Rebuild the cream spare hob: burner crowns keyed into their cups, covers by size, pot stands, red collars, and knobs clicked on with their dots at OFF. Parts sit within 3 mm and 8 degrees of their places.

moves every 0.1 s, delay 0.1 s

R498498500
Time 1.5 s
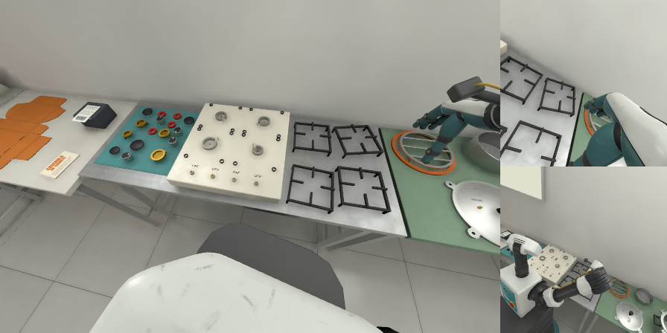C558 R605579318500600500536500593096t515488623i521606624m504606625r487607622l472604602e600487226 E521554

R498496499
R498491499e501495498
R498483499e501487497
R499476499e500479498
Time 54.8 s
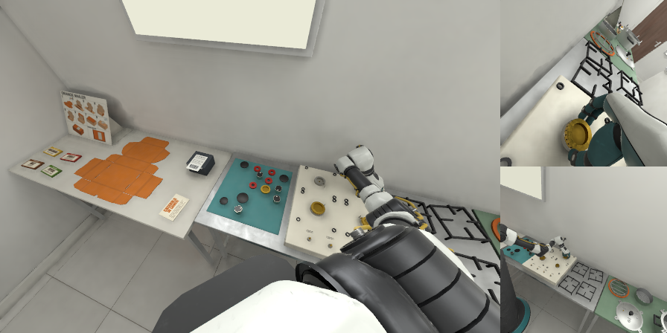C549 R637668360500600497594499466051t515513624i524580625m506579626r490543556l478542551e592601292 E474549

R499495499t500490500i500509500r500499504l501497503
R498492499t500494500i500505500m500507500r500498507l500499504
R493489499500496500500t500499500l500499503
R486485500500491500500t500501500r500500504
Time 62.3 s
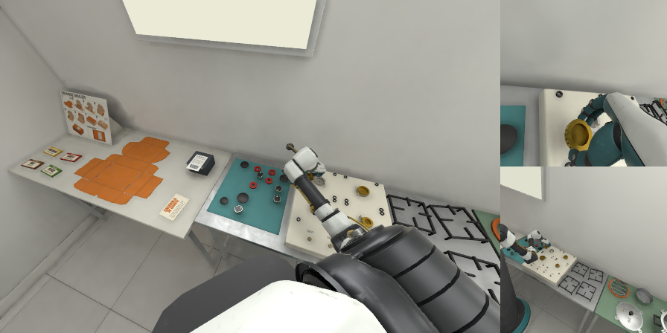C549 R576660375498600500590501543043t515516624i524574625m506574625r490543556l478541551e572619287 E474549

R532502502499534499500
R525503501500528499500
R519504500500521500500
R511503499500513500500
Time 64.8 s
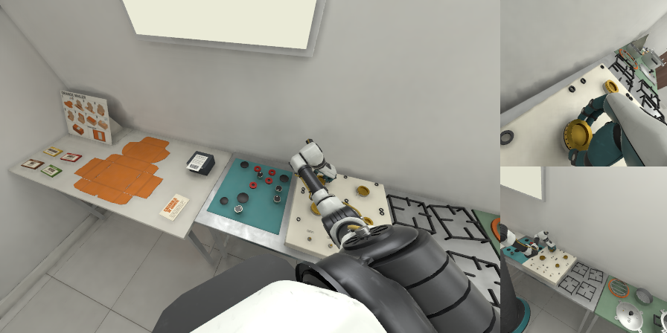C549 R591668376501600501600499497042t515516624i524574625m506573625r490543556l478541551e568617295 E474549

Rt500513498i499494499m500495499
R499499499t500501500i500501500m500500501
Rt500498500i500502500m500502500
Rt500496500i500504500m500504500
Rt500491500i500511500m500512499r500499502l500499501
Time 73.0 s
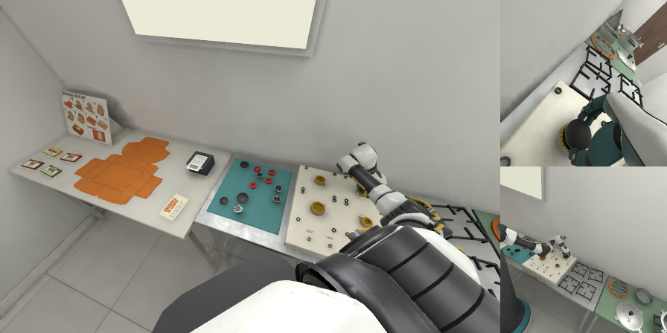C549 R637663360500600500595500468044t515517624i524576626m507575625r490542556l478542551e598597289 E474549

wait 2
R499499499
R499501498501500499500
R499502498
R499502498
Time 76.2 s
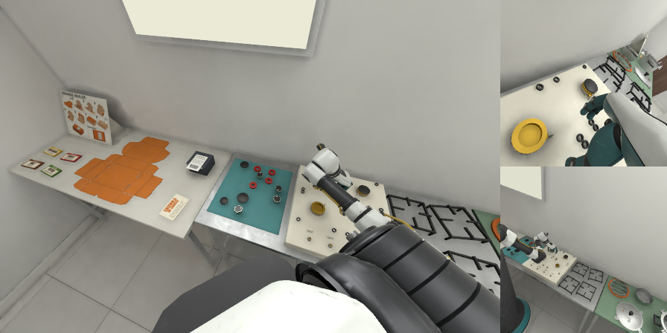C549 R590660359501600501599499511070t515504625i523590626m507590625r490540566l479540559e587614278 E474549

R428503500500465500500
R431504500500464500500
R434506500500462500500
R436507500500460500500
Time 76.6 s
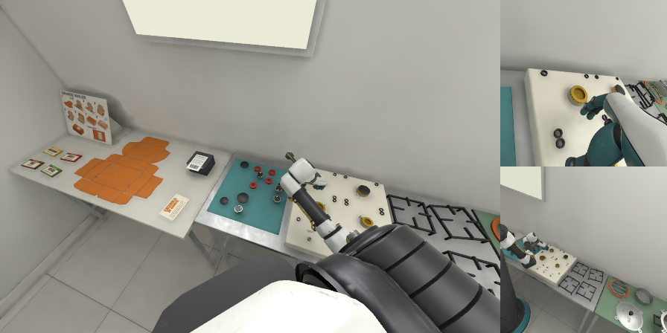C549 R564662360501600501583499555070t515504625i523590626m507590625r490540566l478539560e569626270 E474549

R439507499500458500500
R442507500500458500500
R445507500500458500500
R447507500500458501500
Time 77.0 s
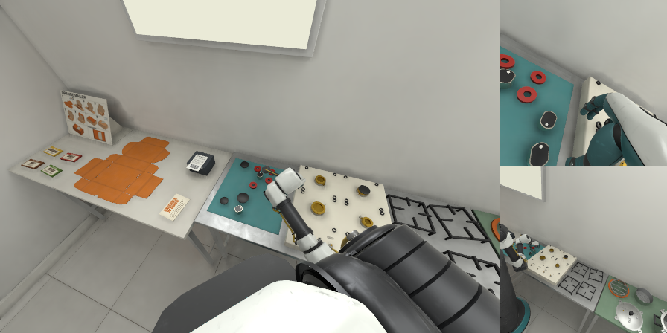C549 R539665360501600501536499593070t515504625i523590626m507590625r490540566l478539560e557631263 E474549

R451507499500459501500
R454507499500461501500
R455506500500460501500
R456506500500459501500
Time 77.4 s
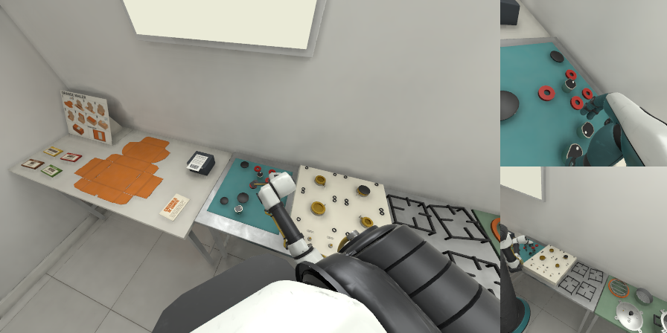C549 R523667360501600501490499600070t515504625i523590626m507590625r490540566l478539560e551633261 E474549

R456507500500458501500
R457507500500458501500
R458507500499458500500
R460507499499458500500
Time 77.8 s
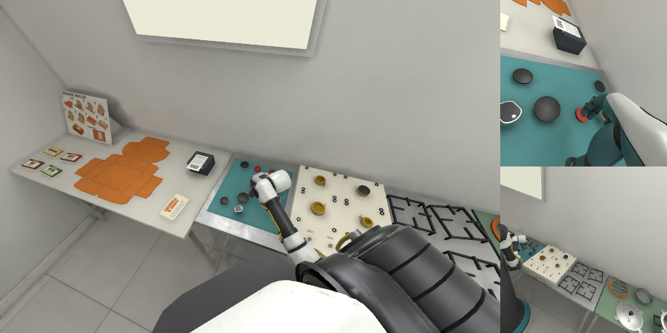C549 R507670360501600501440500580070t515504625i523590626m507590625r490540566l478539560e546632266 E474549

R463508499499460501500
R468508499499465501500
R475507499499472501500
R481507499500479501500
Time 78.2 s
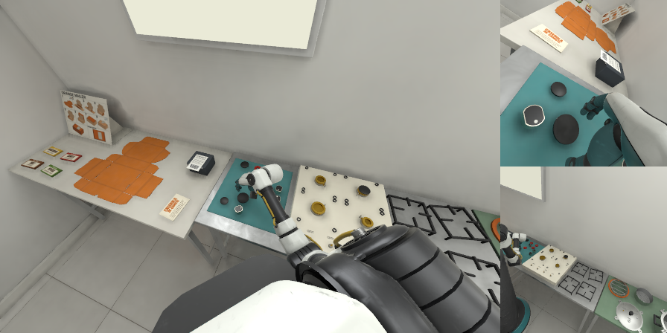C549 R495673359500600500410500543070t515504625i523590626m507590625r490540566l478539560e540631276 E474549

R489505499500487501500
R495503499500494500500
R498500499500498500500
hold
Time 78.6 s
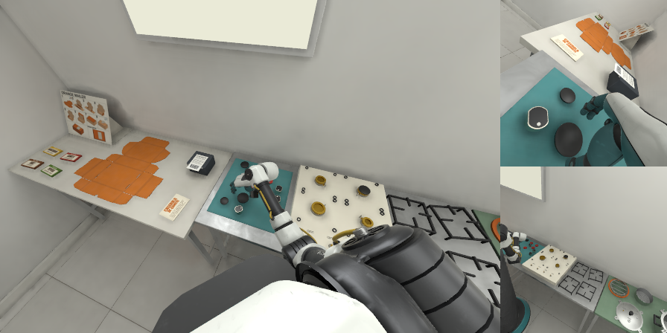C549 R492675359500600501405500532070t515504625i523590626m507590625r490540566l478539560e538630279 E474549

hold
R500499499
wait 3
R500499499
hold
R500499499
hold
hold
R500504499
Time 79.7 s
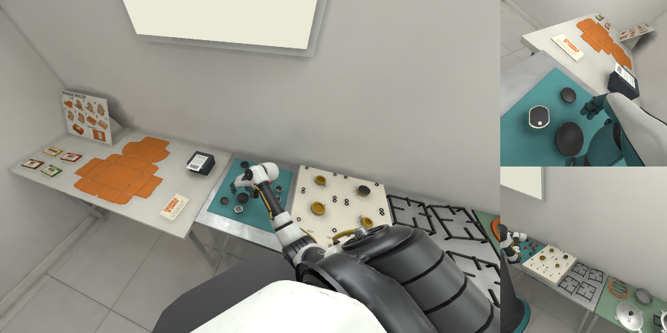C549 R492676359500600500405499532070t515504625i523590626m507590625r490540566l478539560e539630278 E474549

R500509499500500499500
R500513499
R499512500
R499512499
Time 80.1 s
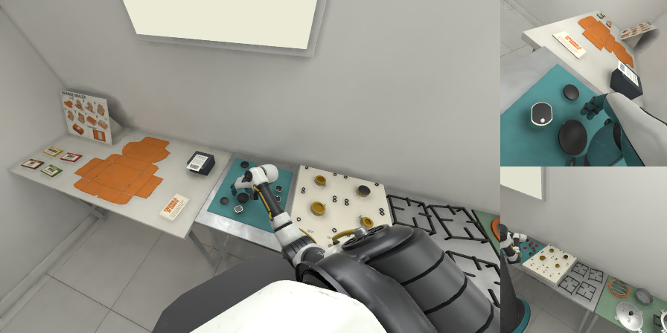C549 R492681359500600500405500532070t515504625i523590626m507590625r490540566l478539560e538630278 E474549

R499511499500500500500
R499508499
R500505500
hold
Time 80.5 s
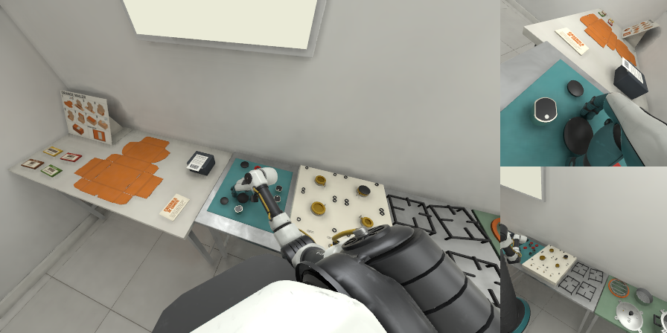C549 R492684359500600500405500532070t515504625i523590626m507590625r490540566l478539560e538630279 E474549

R500500499
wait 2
Rt500504500i500496500m500495500
R499498499
Rt500504500i500496500
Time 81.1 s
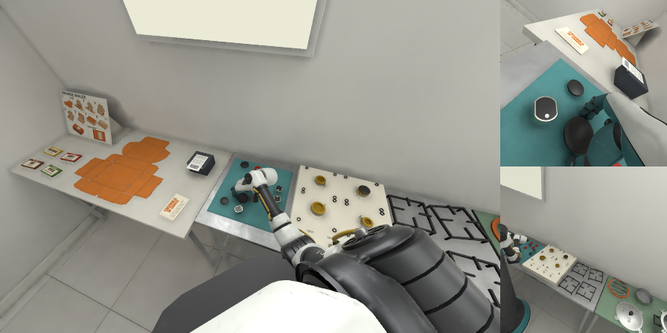C549 R492684359500600500405500532065t515507625i523587626m507587625r490540566l478539560e538630279 E474549

Rt500504500i500496500m500495500
Rt500504500i500496500m500495500
Rt500504500i500496500m500495500
Rt500504500i500495500m500495500
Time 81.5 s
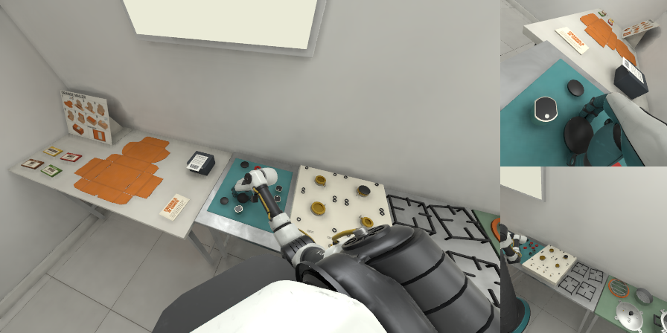C549 R492684359500600500405500532055t515511625i523582626m507581625r490540566l478539560e538630279 E474549

Rt500499500m500501500
Rt500504500i500499500m500498500
R500498499t501513499i500496500m500494499r500500498l501501498
R500497499t501521497i499492499m499490498r500500497
R500496499t501522497i499490499m499490498l501500497
R501494499500499500500t501522496i499488498m500487497r500500497l501500498
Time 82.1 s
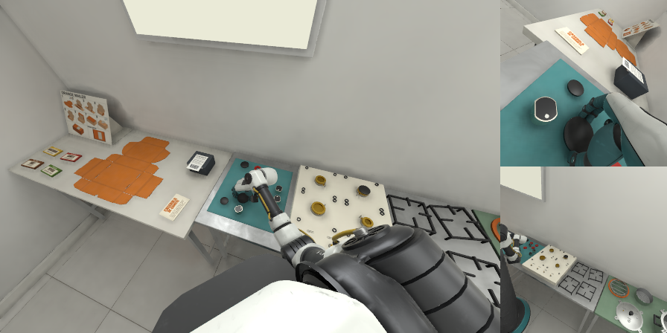C549 R492684359500600500405500532053t515513624i524581626m506581625r490540564l479539557e538630278 E474549

R504491498500498500500t501522496i499487498r500500497l500500498
R512487496500495500500l500500498
R521483493500491500500i499489499r500500497l500500498
R534478490500484500500
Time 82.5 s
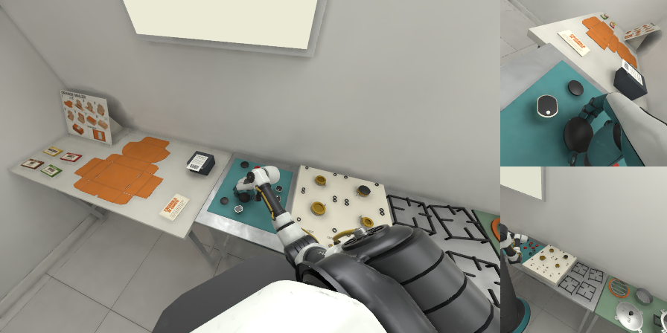C549 R498679358500600500403500524052t515512624i524580625m507580625r490540560l479540555e543630279 E474549

R545475487500479500500r500501497l500501498
R558474484500474500500
R564474481500471500500
R568476480499469500500r500501498l500501498
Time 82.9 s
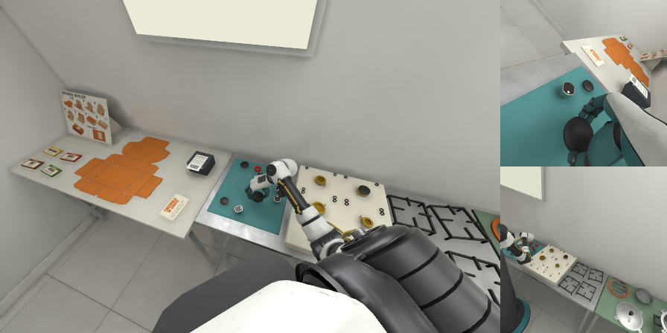C549 R517671353500600501400500495052t515513624i524580625m507580625r490541558l478541553e566624282 E474549

R569477480499469499500
R567480481499470499500
R565482482499471500500r499501499
R564485482499471500500
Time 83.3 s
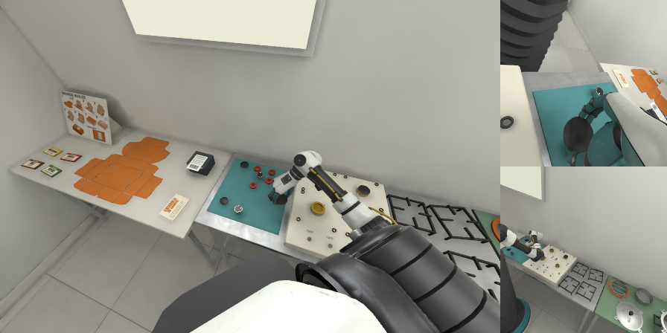C549 R545663345501600501412501452052t515513624i524580625m507580625r490542556l478541551e590608286 E474549

R564488482499471500500
R563493482499472500500
R560497484499473500500
R549501487499478500500
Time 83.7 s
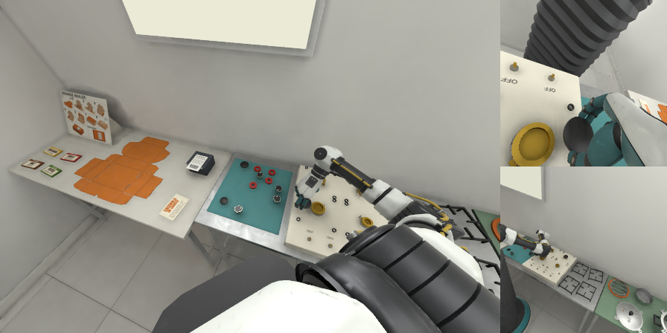C549 R569661339500600501435500424052t515513624i524580625m507580625r489542556l478541551e603592287 E474549

R535503490500484499500
R519503494500491499500
R508501497
hold
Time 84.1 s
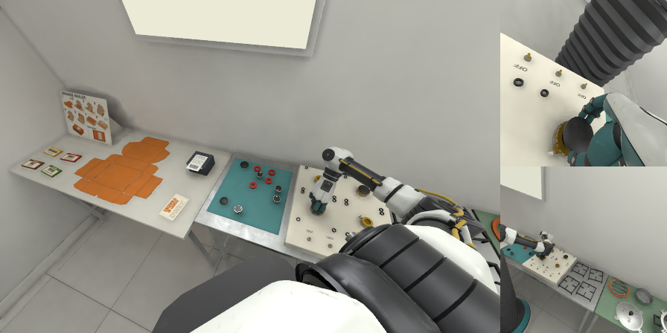C549 R576663337500600501444501417052t515513624i524580625m507580625r489542556l478541551e604590287 E474549

hold
hold
R499499500t502523496r500501499
R500500501499500500500
R500501501
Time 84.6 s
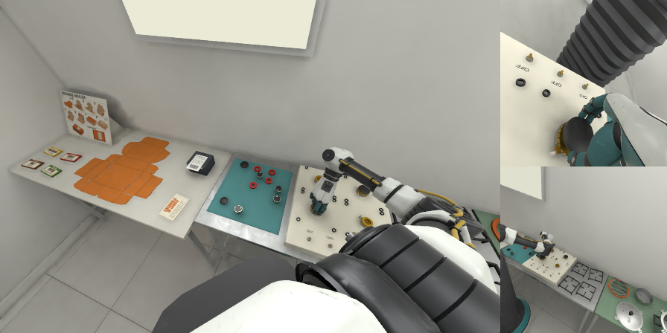C549 R576663337500600500444500417052t515513624i524580625m507580625r490543556l478541551e604591287 E474549

R499501501499500500500
R499501500
R499501500
R499502500
